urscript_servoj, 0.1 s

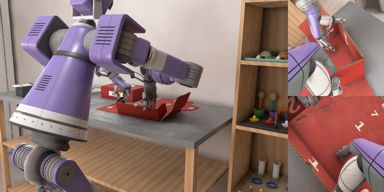R joints 90 30 -82 104 57 -83 53, 441 -34 40, -37 -15 -92, 86 33 -40, 96, tips 11 -12 123, 24 106 124, 7 104 126, -10 40 66. L joints 75 53 -61 103 90 -60 -46, 470 141 64, 8 0 -100, -13 99 -1, 0, tips 18 -37 106, 19 -50 107, 6 -44 69, -10 -40 61. Torso joints 439. Base. Camera -741 -844 433, 80 56 -21, 58 -82 1
servoj([1.5730, 0.5162, -1.4309, 1.8238, 0.9988, -1.4459, 0.9196]) # right
rq_move(0) # right
set_thumb([0.011, -0.012, 0.123]) # right
set_index([0.024, 0.106, 0.124]) # right
set_middle([0.007, 0.104, 0.126]) # right
set_ring([-0.010, 0.040, 0.066]) # right
servoj([1.3172, 0.9235, -1.0562, 1.7988, 1.5666, -1.0517, -0.8086]) # left
rq_move(255) # left
set_thumb([0.018, -0.037, 0.106]) # left
set_index([0.019, -0.050, 0.107]) # left
set_middle([0.006, -0.044, 0.069]) # left
set_ring([-0.010, -0.040, 0.061]) # left
set_torso([0.439])
set_base([0.000, 0.000, 0.0000])

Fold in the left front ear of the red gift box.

servoj([1.5595, 0.5180, -1.4406, 1.7981, 1.0041, -1.4312, 0.8945]) # right
rq_move(32) # right
set_thumb([0.008, 0.010, 0.127]) # right
set_index([0.023, 0.106, 0.124]) # right
set_middle([0.006, 0.110, 0.126]) # right
set_ring([-0.010, 0.041, 0.066]) # right
servoj([1.3453, 0.8417, -1.0635, 1.6328, 1.6255, -1.1227, -0.8770]) # left
set_thumb([0.021, -0.059, 0.090]) # left
set_index([0.024, -0.029, 0.090]) # left
set_middle([0.006, -0.044, 0.066]) # left
set_ring([-0.010, -0.040, 0.060]) # left
set_base([0.000, 0.000, -0.0002])
